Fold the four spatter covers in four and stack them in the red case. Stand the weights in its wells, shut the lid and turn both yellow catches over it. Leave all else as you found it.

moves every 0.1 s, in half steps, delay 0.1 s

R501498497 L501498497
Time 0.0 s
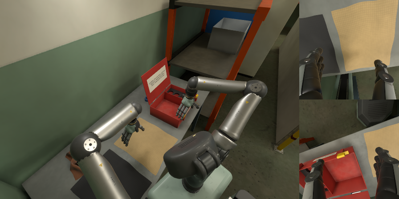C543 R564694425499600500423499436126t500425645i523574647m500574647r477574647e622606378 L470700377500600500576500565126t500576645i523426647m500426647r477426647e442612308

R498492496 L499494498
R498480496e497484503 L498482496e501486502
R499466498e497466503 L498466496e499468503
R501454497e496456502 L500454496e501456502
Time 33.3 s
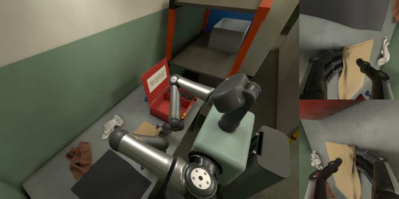C543 R516744417447577537563564456039t500471645i523526647m500528646r477527647e543641445 L480744362447576536437435543039t500529645i523473646m500472646r477474646e465639333

R505494496e485488485 L504492498e511480515
R505494496e487484486 L505494496
R503490497e490482491 L503492497
Re492490492 L505496496
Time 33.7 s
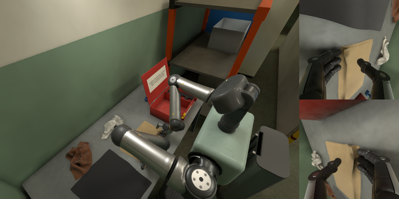C543 R517743417447577537563564456040t500471645i523528647m500528646r477528646e540638442 L480743362447576536437435543040t500530645i523472646m500472646r477472646e467636336

R503496497 L506496498499500498500
hold
L502498499
hold
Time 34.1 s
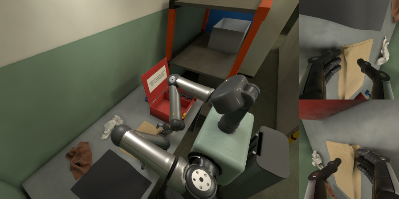C543 R517743416447577537563564456040t500471645i523528647m500528646r477528646e539637441 L481743361447577536437436544040t500530645i523472646m500472646r477472646e466636335

hold
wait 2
L504498498
L506498498
hold
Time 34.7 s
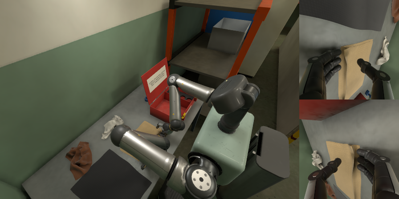C543 R517743416447577537563564456040t500471645i523528647m500528646r477528646e539637441 L481743361447577536437436544040t500530645i523472646m500472646r477472646e467636335

hold
hold
R509494490t500496500i500504500m500503500r500504500e482490479 L507494497t500504500i500496500m500496500r500496500e510492518
R517490480t500493500i500507500m500507500r500507500e459484446 L514490492t500507500i500493500m500493500r500492500e520486533
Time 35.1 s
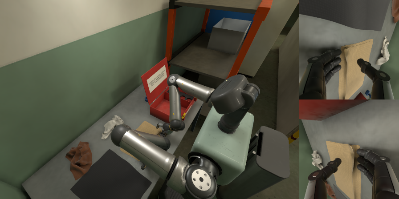C543 R517742416447577537563564456040t500470645i523528647m500528646r477528646e538636439 L481743361447577536437436544041t500530645i523472646m500471646r477472646e468635337

R525486467t500490500i500510500m500510500r500510500e444484415 L519484488501500502500t500510500i500490500m500491500r500490500e533482542
R528478464499500498500e443466396 L521478482500500500500e535472542
R527468471494502492500e477432445 L519468483495500493500t500505500e508450499
R521460482491502484500e527418528 L514458487487500486500i500498500
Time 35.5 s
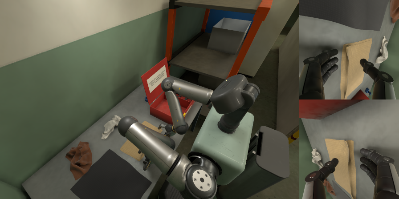C543 R522738409449578535564562455058t500462645i523537647m500537646r477537646e528628422 L485738358449578535436438544058t500539645i523463646m500463646r477463646e473628344

R509454492487502479500e572416593 L507454497483502481500
R498450501482504477500 L499450507482504477500
R485450511478510479500e619444621 L488450518480510478500e446452358
R475452517479514481500e614472606 L480450524481518480500e455476369
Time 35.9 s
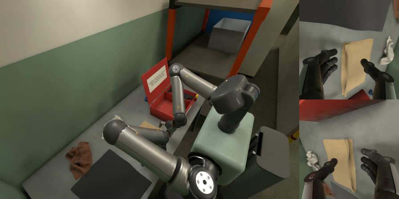C543 R522728410463589527570546445060t500461645i523538647m500538646r477538646e546612442 L484728359462589525429455554059t500539645i523462646m500463646r477462646e462614319

R469454524480518483500e599482580 L472454527481520482500e472482399
R469456529480518484500e578480551 L468456527481518482500
R471460528480516484500 L470460526482516484500
R473462524483516486500 L472462525483516486500
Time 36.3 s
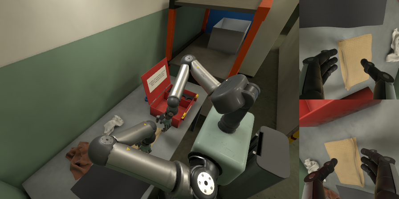C543 R516719415478596516567527431060t500461645i523538647m500538646r477538646e564607454 L478719365478596516433473569059t500539645i523462646m500463646r477462646e459609304

R479470518486514488500 L480470519486514488500
R484478513490510491500 L487476514490508491500
R492488506 L492488508494504496500
L498496501
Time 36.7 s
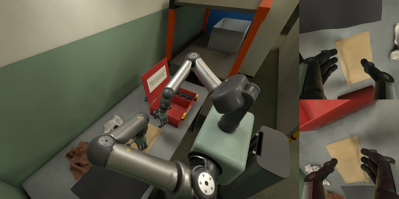C543 R512714418485598510563517424060t500461645i523538647m500538646r477538646e567606456 L475714368485598510436483575059t500539645i523462646m500463646r477462646e460607303

R502498499 L501498497
R502498499500500500500
hold
hold
hold
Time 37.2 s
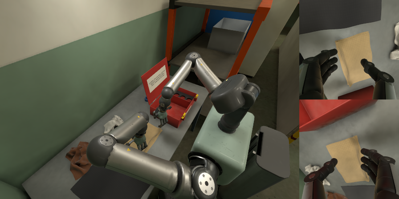C543 R512714418485598510563517424060t500461645i523538647m500538646r477538646e568606456 L475714368485598510436483575059t500539645i523462646m500463646r477462646e460606303

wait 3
L502500499e494512496
Le485534491
L500498500e482544488
Le483546490
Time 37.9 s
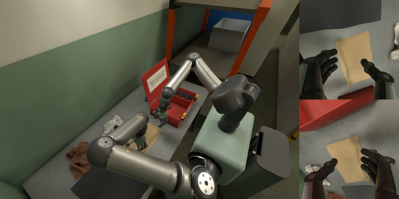C543 R512714418485598510563517424060t500461645i523538647m500538646r477538646e568606456 L475714368485598510436483575059t500539645i523462646m500463646r477462646e458612301

Le483548492
R500500496500504500500 L500500504500506500500
R500502489497510499500 L495502513499512498500
R496504484497518497500 L490504524497518497500e506488519
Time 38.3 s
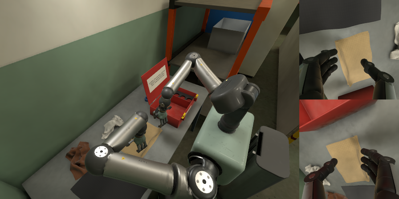C543 R512714418486598510561517423060t500461645i523538647m500538646r477538646e567606456 L474714369486599510439483577059t500539645i523462646m500463646r477462646e456618301

R494506481496524495500 L487506530494524496500e509484527
R492508477494528496500 L483504536494528496500
R492508475494530496500 L482506538494530496500
R492508475493532494500 L482506538494532496500
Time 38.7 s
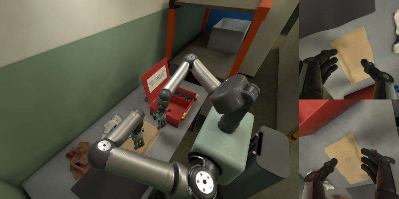C543 R510716413490599508546512412060t500461645i523538647m500538646r477538646e561608453 L470716376491599508454489588059t500539645i523462646m500463646r477462646e458616307

R492508475493532494500 L482506538494532496500
R492508475494532496500e475510487 L482506538496532495500
R491510473494532496500e475510487 L482506540496532495500
R491508473494530496500 L482506540494532496500
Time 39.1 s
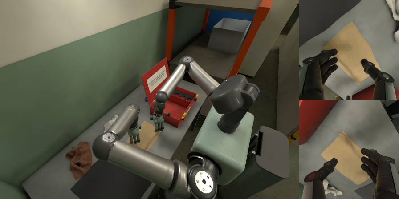C543 R508718408496600505524506403060t500461645i523538647m500538646r477538646e556611450 L466717385496600505476494597059t500539645i523462646m500463646r477462646e460617315

R490508476494530496500 L482506540494532496500
R490512476494532496500 L486510539494532496500
R485514476495532498500 L493514535495532498500
R484516477497532499500 L501516532498532501500
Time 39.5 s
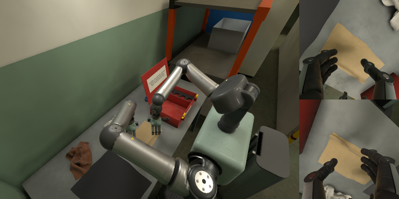C543 R505721403500600501500501400060t500461645i523538647m500538646r477538646e551615448 L462720394500600500500500600059t500539645i523462646m500463646r477462646e464618327

R482516477498532501500 L504518529500532500500
R481518476499532503500 L506520530500532500500
R481518476499532503500 L507522527501532502500
R481520476498532501500 L508522529501532502500
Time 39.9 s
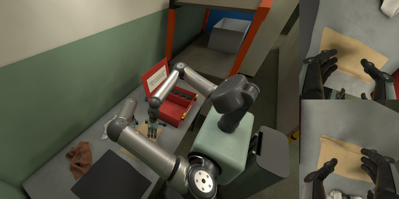C543 R501725398500600500475499403060t500461645i523538647m500538646r477538646e546620445 L463724401500600499525501597059t500539645i523462646m500463646r477462646e468621334

R480520478500532500500 L508522529500532500500
R480520478500532500500e476520480 L508524529500534500500
R481522480498532501500e480522483 L507524525501532502500
R486530482499526503500 L507532521501524502500
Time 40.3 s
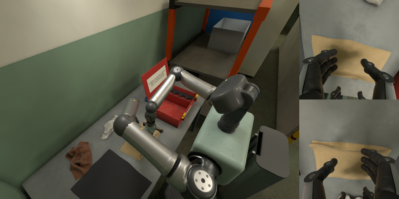C543 R496730393500600499452499412060t500461645i523538647m500538646r477538646e541625441 L464730408500600499548501587059t500539645i523462646m500463646r477462646e473624342

R492540486501516502500 L505540513500516500500e513542525
R496546491500508500500 L503546507500508500500e504554516
R498548496 L501548502e502554510
R499542498 L502542499e501548506
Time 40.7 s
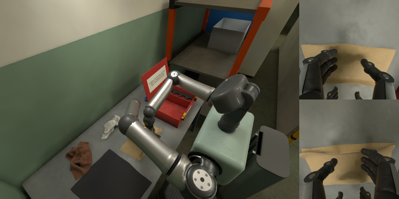C543 R494739391500600499443499418060t500461645i523538647m500538646r477538646e538632439 L465739411500600499557501582059t500539645i523462646m500463646r477462646e474633346

R502532499 L504532498e500542504
R504516498 L501516497
hold
hold
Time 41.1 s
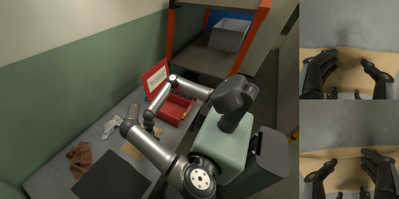C543 R494745391499600499443499418060t500461645i523538647m500538646r477538646e537635439 L464745411499600499557501582059t500539645i523462646m500463646r477462646e474638346

L504498498
hold
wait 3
R502500499
R502502499 L504502498
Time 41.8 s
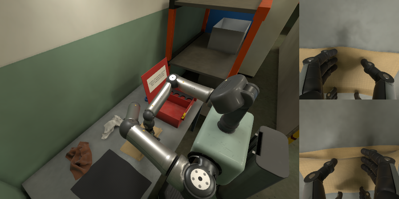C543 R494745391499600499443499418060t500461645i523538647m500538646r477538646e537635439 L465745411499600499557501582059t500539645i523462646m500463646r477462646e474638346

R502504499 L502504499
R501504497 L501506497
R501506497 L501504497
R501506497 L501504497
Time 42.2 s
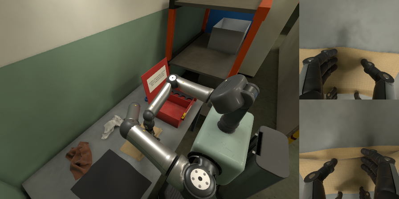C543 R494746391499600499443499418060t500461645i523538647m500538646r477538646e537636439 L465746411499600499557501582059t500539645i523462646m500463646r477462646e474639346

R502504499 L501504497
R502504499 L501506497
R502506499 L502506499
R502506499 L504506498
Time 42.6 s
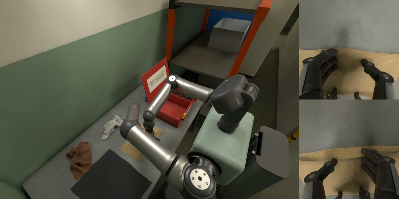C543 R494748391499600499443499418060t500461645i523538647m500538646r477538646e537637438 L465748411499600499557501582059t500539645i523462646m500463646r477462646e475640346

R502504499 L503506497
R502504499
R502506499 Lt500501500m500499501
hold
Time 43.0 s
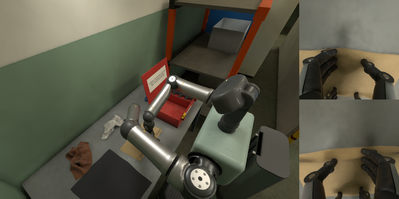C543 R494748391499600499443499418060t500460645i523538647m500538646r477538646e537638438 L465748411499600499557501582059t500539645i523462646m500462646r477462646e475640346

L503506497r500500501
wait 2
Rt500503500i500497500m500497500r500497500 Lt500497500i500503500m500502500r500503500
Rt500505500i500495500m500495500r500495500 Lt500495500i500505500m500505500r500505500
R502504499 L503506497498500501500
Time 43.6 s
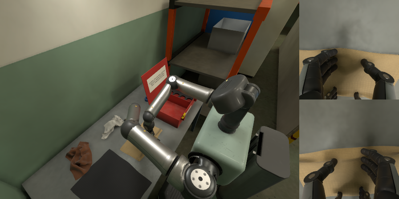C543 R494748391499600499443499418058t500461645i523536647m500536646r477537646e537638438 L465748411499600499557502582057t500538645i523464646m500463646r477463647e475640347

Rt500505500i500495500m500495500r500495500 Lt500495500i500505500m500505500r500505500
Rt500505500i500495500m500495500r500495500 Lt500495500i500505500m500505500r500505500
Rt500505500i500495500m500495500r500495500 Lt500495500i500505500m500505500r500505500
Rt500505500i500495500m500495500r500495500 Lt500495500i500505500m500505500r500505500
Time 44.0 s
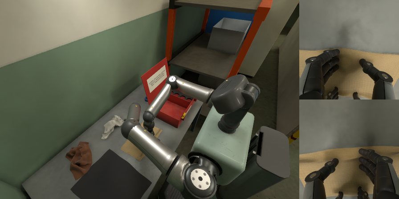C543 R494748391499600499443499418049t500465645i523531647m500531646r477531646e537638438 L465748411499600498557502582048t500534645i523469646m500469646r477468647e475640347

Rt500505500i500495500m500495500r500495500 Lt500495500i500505500m500505500r500505500
Rt500505500i500495500m500495500r500495500 Lt500495500i500505500m500505500r500505500
Rt500505500i500495500m500495500r500495500 Lt500495500i500505500m500505500r500505500
R502506499i500495500m500495500r500495500 Lt500495500i500505500m500505500r500505500
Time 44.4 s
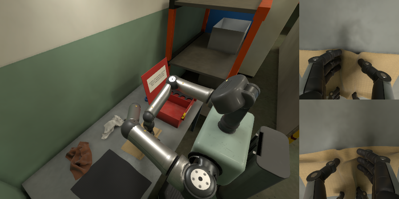C543 R494748391499600499443499418041t500468645i523526647m500526646r477526646e537638438 L465748411499600498557502582039t500530645i523475646m500474646r477473647e475640347

Rt500505500i500495500m500495500r500495500 Li500505500m500504500r500505500
Ri500495500m500495500r500495500 Lt500495500i500505500m500504500r500505500
R502504499t500504500i500495500m500495500r500495500 Li500505500m500504500r500505500
Rt500504500i500495500m500495500r500495500 Lt500496500i500505500m500504500r500505500
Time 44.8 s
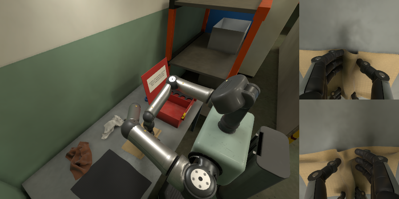C543 R494748391499600499443499418033t500471645i523521647m500522646r477521646e537638438 L465748411499600498557502582030t500526645i523480646m500478646r477478647e475640347

Rt500504500i500495500m500495500r500495500 Lt500496500i500505500m500504500r500505500
Rt500504500i500495500r500495500 Lt500496500i500505500m500504500r500505500
Rt500504500i500495500m500496500r500495500 Lt500496500i500505500r500505500
Rt500504500i500495500m500496500r500495500 Lt500496500i500505500m500503500r500505500
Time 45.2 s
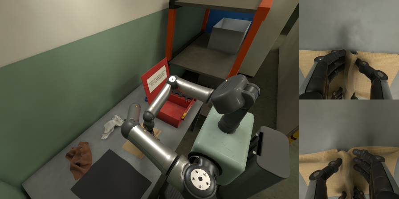C543 R494748391499600499443499418025t500475644i523516647m500517646r477516646e537638438 L465748411499600498557502582022t500523644i523485646m500483646r477483646e475640347

R502506499t500504500i500495500m500496500r500495500 Lt500496501i500505500m500503501r500505500
Rt500504500i500495500m500496500r500495500 Li500505500m500503501r500505500
Ri500495500m500496500r500495500 Lt500496500i500505500m500503500r500505500
Rt500504501i500495500m500496501r500495500 Lt500495500i500505500m500505500r500505500
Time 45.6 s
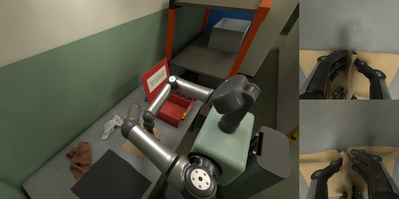C543 R494748391499600499443499418016t500478644i523511647m500512646r477511647e537638438 L465748411499600498557502582016t500520645i523490647m500486646r477488647e475640347

Ri500495500m500496501r500495500 Lt500495500i500505500m500505500r500505500
Rt500504500i500495500m500496500r500495500 Lt500495500i500505500r500505500
Rt500505500i500495500m500495500r500495500 Lt500495500i500505500m500505500r500505500
R502504499t500505500i500495500m500495500r500495500 Lt500495500i500505500m500505500r500506500
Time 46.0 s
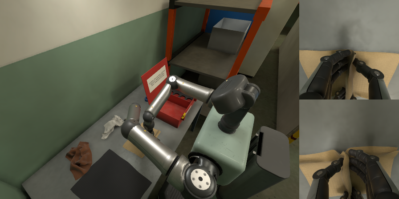C543 R494748391499600499443499418010t500481645i523507647m500508646r477506647e537638438 L465748411499600498557502582007t500516645i523496647m500491646r477492647e475640347

Rt500501500i500494500r500495500 Lt500495500i500504500m500505500r500506500
Ri500494500m500495500r500495500 Lt500494500m500505500r500506500
Rt500499500i500495499m500495500 Lt500500499m500505500r500505500
Rt500504499m500499500r500498499 Lm500506500
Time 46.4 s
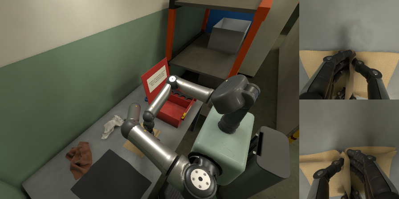C543 R494748391499600499443499418006t500480645i523502648m500504647r477502647e537638438 L465748411499600498557502582001t500513646i523499647m500495647r477497647e475640347

Rt500516494i500492496m500494497r500493496 Lt500489495i500506497m500506497r500506497
R504506500t500525488i500488493m500490494r500488493 Lt500478491i500510495m500509495r500510495
Rt500528486i500486492m500487493r500487493 Lt500470484i500514492m500513492r500514492
Li500511494
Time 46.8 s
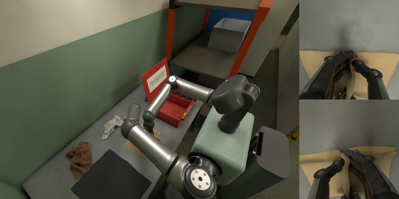C543 R494748391499600499443499418002t500484644i523498645m500504646r477499645e537638438 L465748411499600498557502582000t500512645i523507643m500494647r477500646e475640347

Ri500489494 Lr500512493
Li500502499
hold
R502504499500500500500 L501504497499500498500t500475486
R502504499503500501500
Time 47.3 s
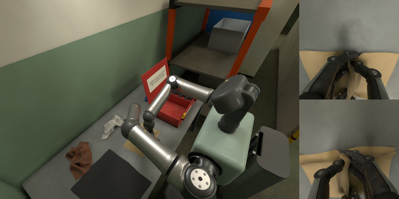C543 R494748391499600499443499418002t500484644i523498645m500504646r477499645e537638438 L465748411499600498557502582000t500510644i523513640m500493646r477501645e475640347

R504502498503500503500 L501502497500500496500
R503502497503500503500 L501502497500500496500
R503502497503500501500 L501500497500500496500m500517493
R503500497503500501500 L502500499498500496500
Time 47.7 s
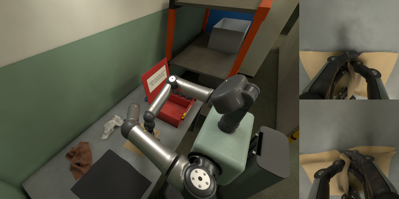C543 R494748391497600501443499418002t500484644i523497645m500504646r477497644e537637438 L465748411502600498558501582000t500510644i523513640m500493646r477501645e475641347

L500500500498498496500
hold
hold
R504490498 L501488497
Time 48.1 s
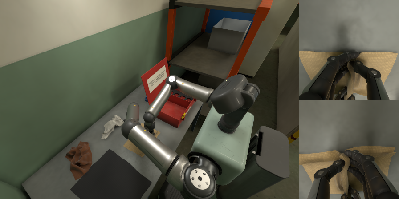C543 R494748391496600502443500418002t500485644i523497645m500505646r477497644e537637438 L465748411504600497557500582000t500509644i523513640m500492646r477501645e476641348

R504476498 L500474496
R504462498502498499500 L498460496501496502500
R504450498502496499500 L498450496
R504442500500496500500 L498440496502496499500
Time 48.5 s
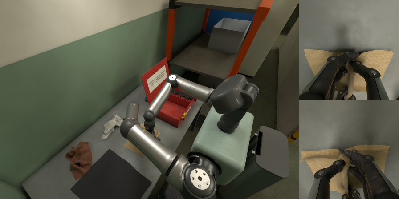C543 R494742391497600503444500417002t500485644i523497644m500505646r477497644e537632438 L465742410503600497556501583000t500508644i523513640m500491647r477502645e474636345

R504440500500496500500e508460503 L498436496502494499500
R504438500500496500500e510456502 L498434494500494500500
R504438500502494499500 L498434494500492500500
R506440504502490499500 L497436493500490500500
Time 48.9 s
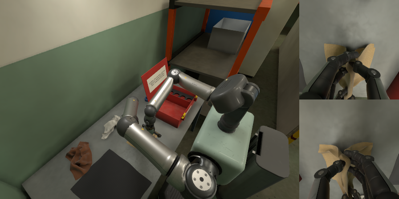C543 R494728392496600502447500415002t500485644i523497644m500505646r477497644e540623440 L464729410504600498553500585000t500508644i523513640m500491647r477502645e472628342

R505436507500488500500 L496434491500486500500
R507438506500486500500 L495436489500484500500
R507440506500484500500e519448498 L496436491500484500500e505454491
R506444508499482498500e521436493 L497440488498482501500e508454492
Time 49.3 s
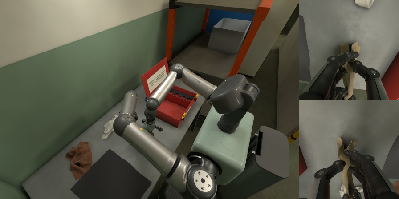C543 R495715393496600502456500410002t500485644i523497644m500505647r477497644e545613441 L464715408504600499544499590000t500507643i523513640m500491648r477502645e471619338

R505448511501480497500e522448495 L497444484498478501500e504460490
R504454514502474499500e520466502 L497452482500472500500e502464484
R503458516500468500500e523474508 L498456481500468500500e498470479
R502460521500466500500e525474507 L498458479500466500500e498474479
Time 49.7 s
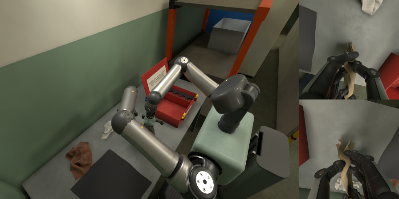C543 R496704396496600502473500404002t500486644i523497644m500506647r477497644e550603441 L463704405504600499527500596000t500506643i523513640m500491648r477503644e471610334

R502462521500468500500 L498460479500466500500e500472478
R503462518500468500500 L500462478499466498500e498476479
R503462518502468499500 L499462477499466498500m500520491e500474478
R502464519502468499500 L500462478500466500500e502472480
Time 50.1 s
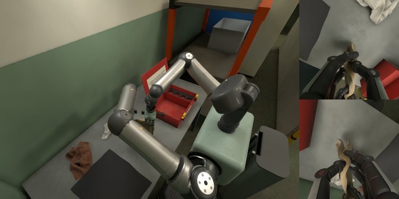C543 R496696400495600500498500400002t500487643i523497644m500506647r477496644e555598443 L462696401504600500502500600000t500506643i523513640m500490648r477504644e471604328

R502464519499468498500 L500462478500466500500e502476480
R502464519499466498500 L501464478500468500500e502478480
R499468518500466500500 L504468479500466500500e503478481
R496474517500468500500 L507472480500466500500e501482482
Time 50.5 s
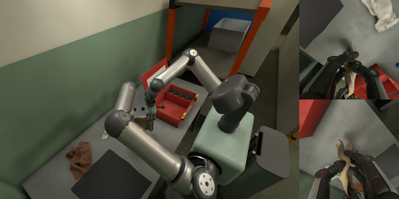C543 R495688405496600499524500403002t500487643i523497644m500506647r477496644e560593443 L462688397504600502477499597000t500506643i523513640m500490648r477504644e471598322

R494478516502468499500 L509478481500468500500
R491480515502468499500 L509482481500468500500e500490485
R491482515500468500500 L512482482500466500500e505484485
R491482515500468500500 L514480481500466500500e500488485
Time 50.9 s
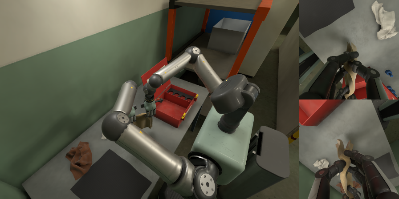C543 R494684409496600498547500412002t500487643i523497644m500507647r477496644e562591442 L464684393503600503453499588000t500505643i523513640m500490648r477504644e471594317

R492482517500468500500 L514480483499466498500r500508496e498492486
R491482515500466500500 L514482481499466498500e501488487
R489482515500466500500m500483492 L514484481500466500500e505484485
R490482513500470500500 L513484484500470500500e505488485
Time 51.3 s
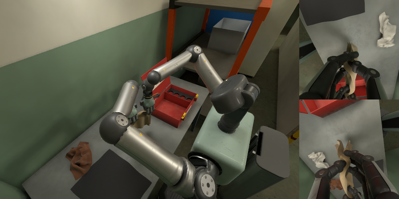C543 R491680412497600497568500427002t500487643i523497644m500507647r477496644e562588440 L467680390503600503432500573000t500505643i523513640m500490648r477504644e471591313

R492486512500472500500 L513484484500472500500
R496488510500478500500e494502496 L510486487500476500500
R497490508502484499500e493502499 L507490491500484500500
L503494492500492500500
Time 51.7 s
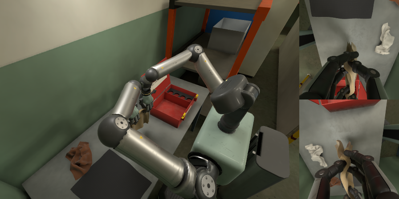C543 R489677415497600496581500441002t500488643i523496644m500507647r477496644e562587439 L469677387502600504419499559000t500505643i523513640m500490648r477504644e471590310

R503498501500498500500
Lr500509495
hold
hold
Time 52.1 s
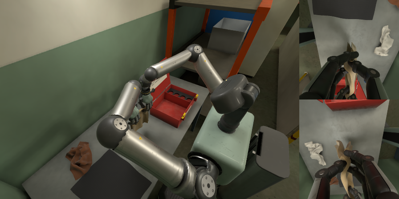C543 R489677415498600496583500444002t500488643i523496644m500507647r477496644e562587439 L469677387502600504418500557000t500505643i523513640m500490648r477504644e471590310

hold
hold
hold
hold
